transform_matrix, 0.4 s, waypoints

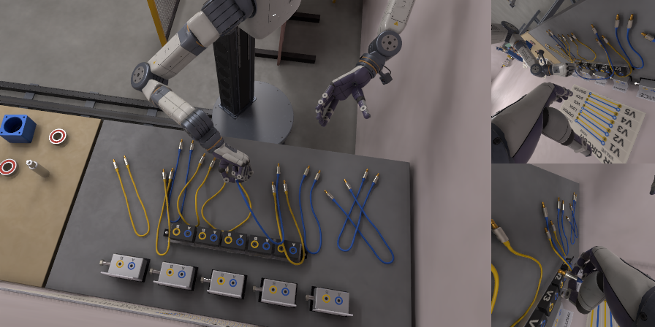R 403 -527 126, 53 -53 -66, 71 71 1, 2, tips 18 35 106, 19 57 108, 7 45 63, -10 43 55, -22 42 51. L 540 -250 330, 55 -84 2, 71 48 52, 96, tips 15 12 123, 21 -106 124, 4 -106 125, -13 -107 122, -28 -104 102. Base. Camera 680 -779 1184, -27 28 -92, 74 67 -1
right matrix: -0.463 0.708 0.533 0.403 0.473 0.706 -0.527 -0.527 -0.750 0.008 -0.662 0.126; gripper: 0.002; thumb: 0.018 0.035 0.106; index: 0.019 0.057 0.108; middle: 0.007 0.045 0.063; ring: -0.010 0.043 0.055; little: -0.022 0.042 0.051
left matrix: 0.448 0.706 0.548 0.540 0.272 0.476 -0.836 -0.250 -0.851 0.524 0.021 0.330; gripper: 0.096; thumb: 0.015 0.012 0.123; index: 0.021 -0.106 0.124; middle: 0.004 -0.106 0.125; ring: -0.013 -0.107 0.122; little: -0.028 -0.104 0.102
base: 0.000 0.000 0.000

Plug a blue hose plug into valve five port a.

right matrix: -0.261 0.714 0.650 0.395 0.266 0.700 -0.662 -0.678 -0.928 0.000 -0.373 0.132; gripper: 0.000; thumb: 0.020 0.045 0.100; index: 0.020 0.048 0.103; middle: 0.007 0.045 0.062
left matrix: 0.448 0.706 0.548 0.540 0.273 0.476 -0.836 -0.250 -0.851 0.524 0.021 0.330
